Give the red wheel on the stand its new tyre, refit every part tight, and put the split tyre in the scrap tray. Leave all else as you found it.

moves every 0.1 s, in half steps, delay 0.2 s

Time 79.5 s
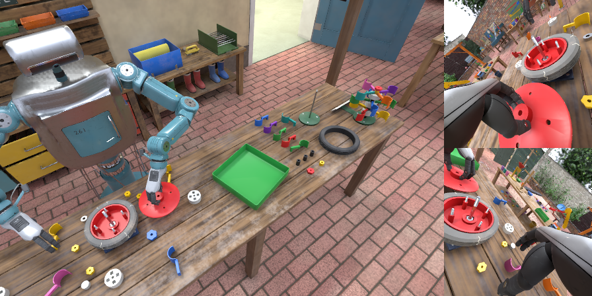C546 R342696337501600500583500444080t515499625i524595626m507594625e254669369 L425715388500600500515500599030t515477624i524432626m506431625e450673481

L498546500
L500532500
L500520500t503475492i498514496m500511496
L500512500t501491498i499505499m500504499
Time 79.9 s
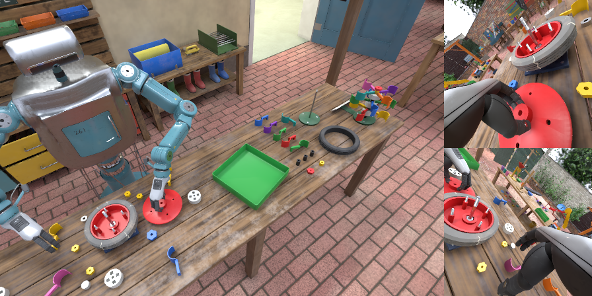C546 R342696337501600500583500444080t515499625i524595626m507594625e254669369 L425727388500600500515500599030t515477624i524432626m506431625e447677481

Lt500501500i500499500m500499500
Lt500501500
Lt500501500i500498500m500498500
Lt500501500i500498500m500498500
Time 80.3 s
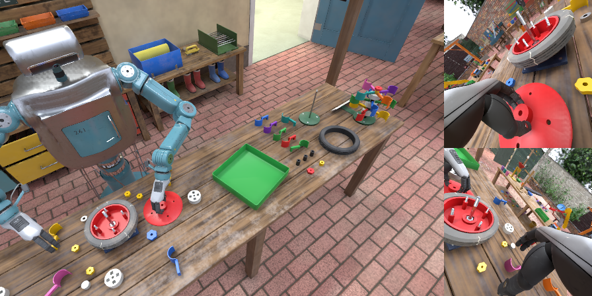C546 R342696337501600500583500444080t515499625i524595626m507594625e254669369 L425729388500600500515500599036t515480624i524429626m506429625e447678481

Lt500504500i500494500m500494500
Lt501509500i500490500m500490500
Lt500507500m500493500
Lt500504500
Li500499500
R506504502500504500500 L500492500
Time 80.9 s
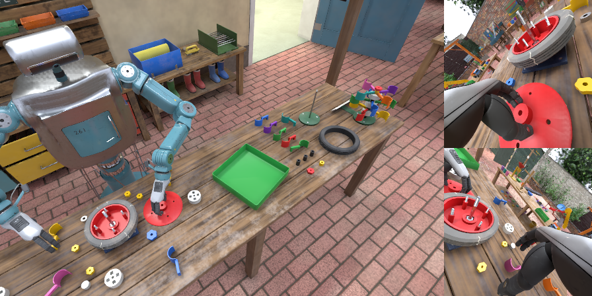C546 R342696337501600500583500444080t515499625i524595626m507594625e254669369 L425729388500600500515500599052t515487624i524420626m506420625e447678481

R516512507500508502500 L498476500500498502500
R529524514500516502500 L490466495500490502500t500504500i500495500m500495500e504488492
R543536519500524500500 L481472491500478500500t500510500i500490500m500489500
R553544521500530500500 L473478486500470498500t500513500i500487500m500487500
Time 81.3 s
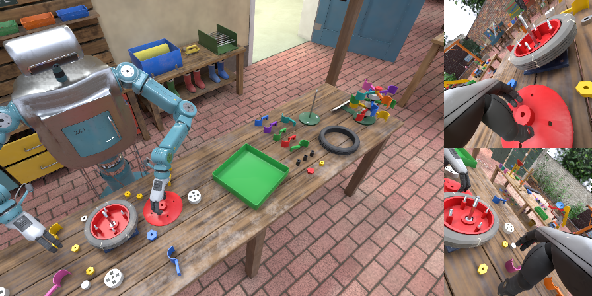C546 R345699338500600500579500439080t515499625i524595626m507594625e258672369 L425725388500600500512500599054t515488624i524419626m506419625e448677481

R557546523500534500500 L471480484500466500500
R555544523498532500500 L469480482500462500500
R547544521498528500500 L467480484500462500500
R531542514500518500500 L467480484500462500500
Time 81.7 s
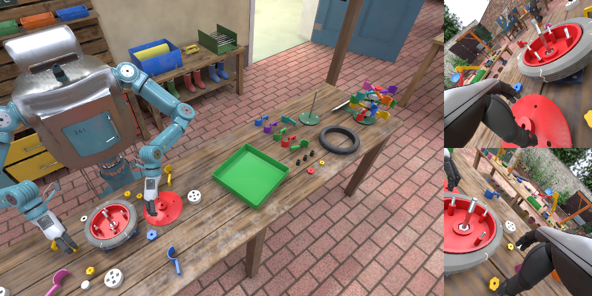C546 R356708343500600500563500422080t515499625i524595626m506594625e272683371 L419720384500600500488500599079t515500625i524406626m506406625e444679476

R516540507500508500500 L469480484500464500500
R504530502 L469480482500464500500
L469478482500462498500
L469482484500464498500
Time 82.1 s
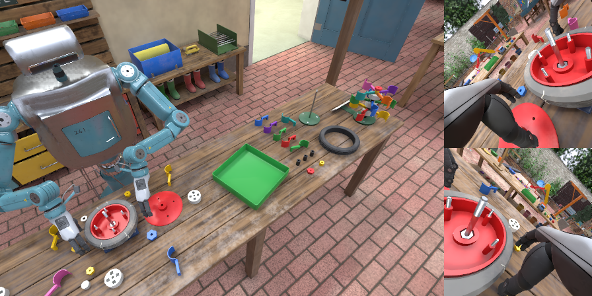C546 R361716345500600500556500417080t515499625i524595626m507594625e276687374 L412716381500600500462500592080t515501624i524406626m506406625e437682467

R500500500 L471488484500466500500
L477500489500474500500e472502468
R500500500500502500500 L486518493500486500500
R504500504 L490524493500494500500
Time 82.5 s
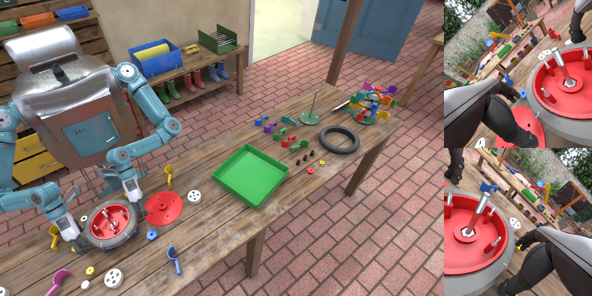C546 R361717345500600500556500417080t515499625i524595626m506594625e276688374 L406713378500600500441500580080t515501624i524406626m506406625e429683458

R511498509 L486516493
R515500513 L483504491
R515500513 L483500489
R511500511 L487500491
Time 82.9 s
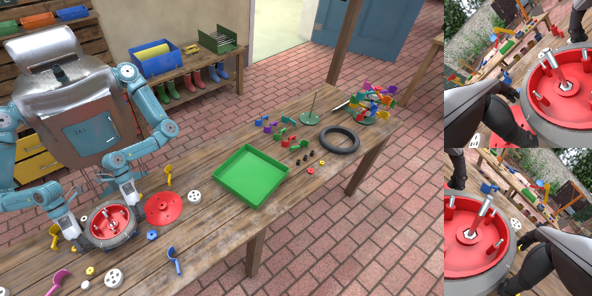C546 R362717346500600500555500417080t515499625i524595626m506594625e278689374 L403717376500600500438500579080t515501624i524406626m506406625e426685457

R508500506t502500500
Lt503499501i500499500
Rt505500500i501499500 Lt504493501i501502500m500503500
Rt506501500 Lt504488501i501505501m500506500
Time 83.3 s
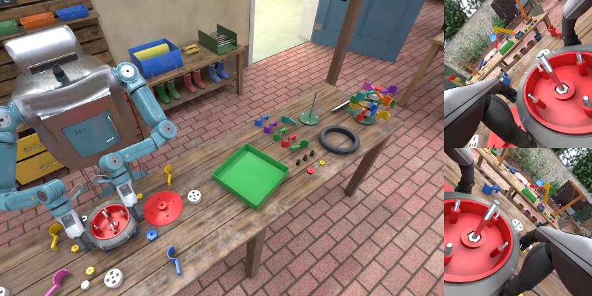C546 R363717347500600500555500417080t511499624i523595625m507594625e280689374 L402717375500600500438500579080t512501624i523405626m506406625e425684456

R504492504t507501500 L496492498t504480501i501509501m500509500
R504480504 L494480498t504482500m500507499
R506470502t507501500 L494470496t505488500i501508500
R506466502i502499500 L494466496t505494500i501506500m500500499
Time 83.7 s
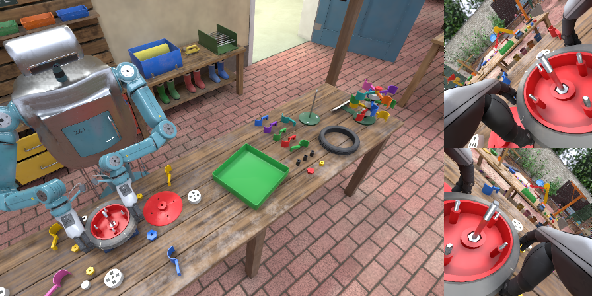C546 R363715347500600500555500417080t513499624i523594625m506594625e280689374 L402715375500600500438500579068t510493625i523406626m506414625e425684455

R506464504t507501501e509486485 L494464496t505498500i501505500m500497500
R506464504t508501501i503500500 L494462498t505500500i501504500
R506458504t508502501 L494456498t505501500i501503500m500497501
R506446504 L494444498t505501500i501502500e507470478
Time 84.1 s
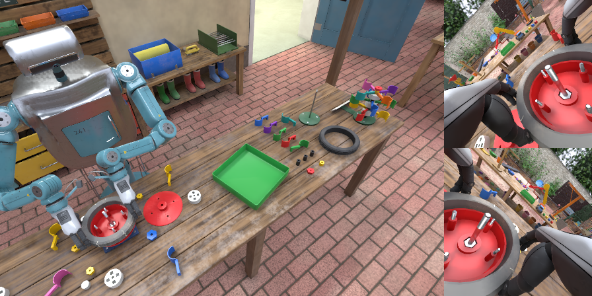C546 R363708347500600499555500417081t514498624i523594625m506594625e281686371 L402708375500600500438500578069t510494624i522406625m506413625e426682453

R506434504 L494432498t505501500m500498500e520450473
R506424504t508502501i502500500 L494422498t505501500i502501500e528434470
R506428504 L492426498t505501501m500498500e526432472
R504442504 L492442498e519440477
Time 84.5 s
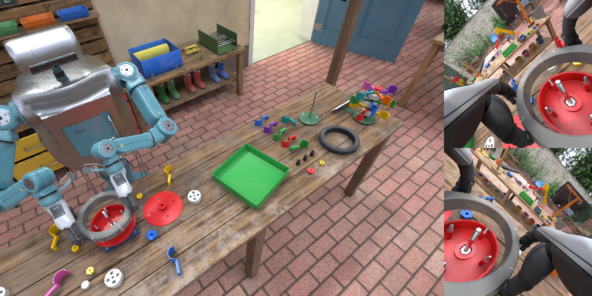C546 R363696347500600500555500417080t514499624i524594625m506594625e285682367 L402696375500600500438500578072t510496624i522407625m506411625e430673449

R504462504 L494462498t505501500e513458487
R506482504t509502500
Lt505501500i502500500
hold
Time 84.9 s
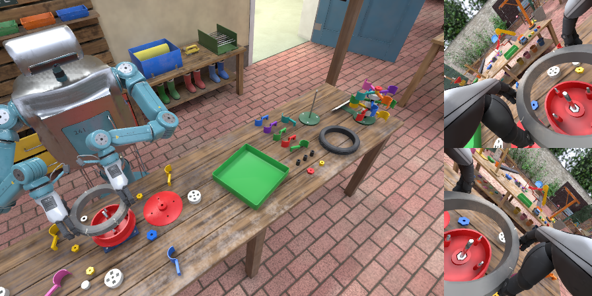C546 R363687347500600500555500417080t515499625i524595625m506594625e289679365 L402687375500600500438500578073t510496624i522407625m506410625e433664446

Rt508502500
B500503500
Rt508503500 Lt505502501 B501510501
Ri501499501 L494498500 B501522503
B502533505
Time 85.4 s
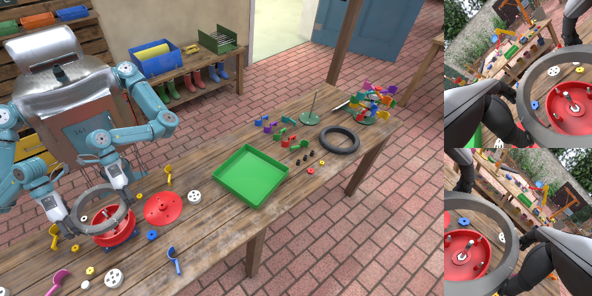C546 R365687348500600500555500417080t515499624i524595625m506594625e290679366 L404687376500600500438500578074t510496624i522406625m506410625e434664447

Li502501501 B502543505
B503552506
Ri500498500 Lt505500500 B503558507
B503563508
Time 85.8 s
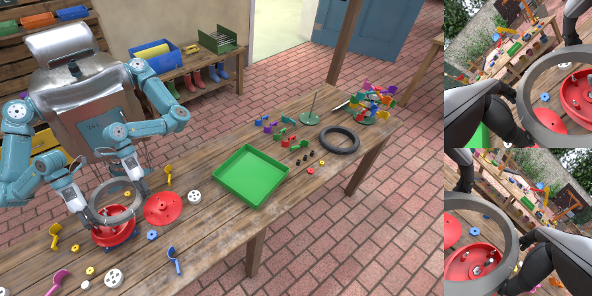C546 R382687358500600500557500418080t515499624i524595626m506594625e307679375 L420687387500600500437500577075t510498625i522406625m506410625e450664459

B503565508
Rt508503501 B503565508
Ri501498499 B503563508
B503560507
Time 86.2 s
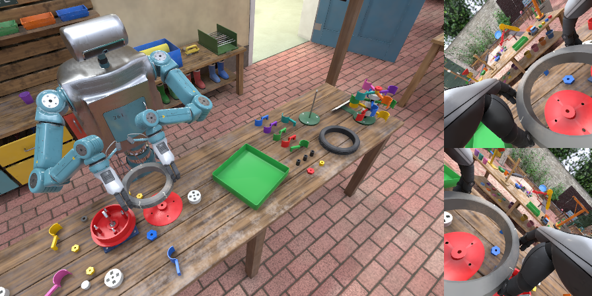C546 R411687378500600500559500419080t515499624i523594626m506594625e333679390 L449687408500600500435500576075t510497624i522406625m506410625e474664478

B503554507
Ri501499500 B502547506
B502537505
Ri501499501 B501527503
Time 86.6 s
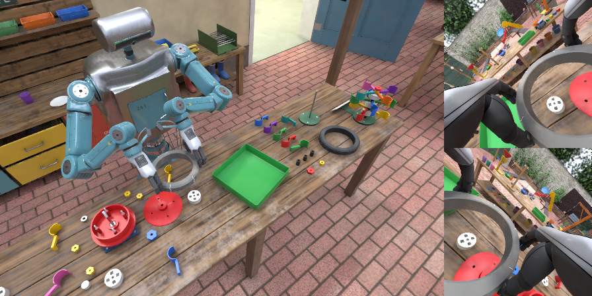C546 R431687392499600500561500420080t515499624i524594625m507594625e355679404 L468687422500600500433500574075t510497624i522406625m506410625e494664494

Rt508504501 B501516502
hold
hold
hold
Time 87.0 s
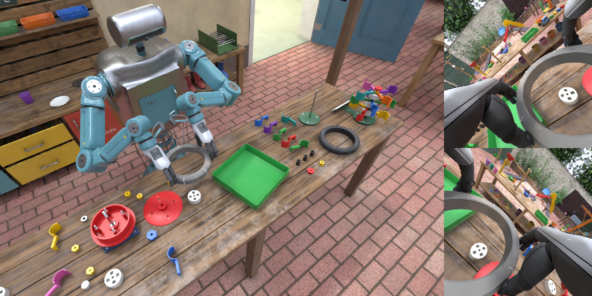C546 R438687397499600500561500421080t515499625i524594625m507594625e362679409 L475687428500600500433500574075t510497624i522406625m506410625e500664500

hold
hold
hold
hold
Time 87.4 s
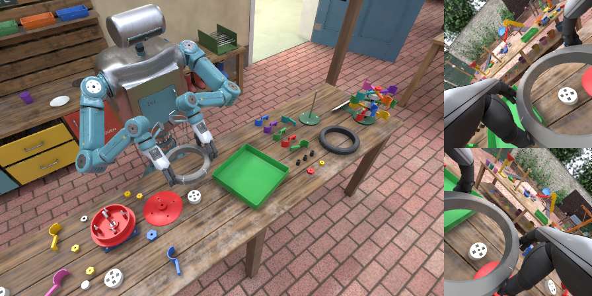C546 R438687396500600500561500421080t515499625i524594625m507594625e362679409 L474687427500600500433500574075t510497624i522406625m506410625e500664500

R524504507i502499500 L512504503e513490509
R545512513500498498500t508504500 L534512508500500500500e529484522
R573520516 L557520513e538492538
R589528519500496500500 L575526517500498502500e539502550
R601530522500496498500i501498501 L585530519
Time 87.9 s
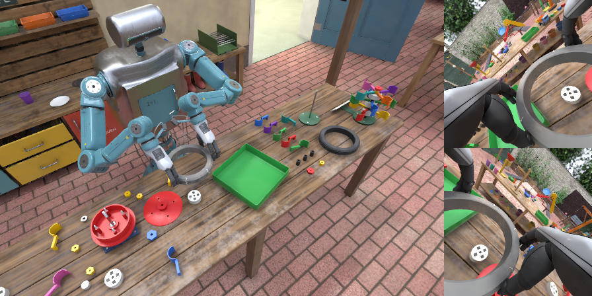C546 R443689397500600500562500421080t515500624i524595625m506594625e368680410 L480689429501600500432500573075t510497624i522406625m506410625e505663505

R605532524500496498500 L589530521498498502500
R607532527500496498500 L591530522498498500500
R607532527500496498500 L591532522498498500500
R607530525500496498500 L591532522
